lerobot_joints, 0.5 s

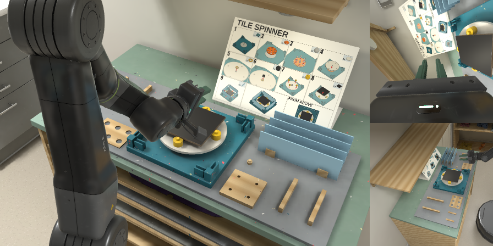R joints -18 16 121 33 -33 84, 532 21 259, 96 -1 -29, -27 30 -92, 22. Torso joints 494. Base. Camera -214 -396 888, 64 41 -65, 53 -85 -1
{"j1.pos": -17.5, "j2.pos": 15.5, "j3.pos": 120.7, "j4.pos": 33.3, "j5.pos": -33.3, "j6.pos": 83.7, "grip.pos": 20, "t1.pos": 494.2, "forward.pos": 0.0, "left.pos": 0.0, "turn_left.pos": 0.0}

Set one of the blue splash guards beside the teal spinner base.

{"j1.pos": -10.6, "j2.pos": 12.0, "j3.pos": 120.3, "j4.pos": 16.9, "j5.pos": -24.1, "j6.pos": 97.7, "grip.pos": 20, "t1.pos": 494.2, "forward.pos": 0.0, "left.pos": 0.1, "turn_left.pos": 0.0}
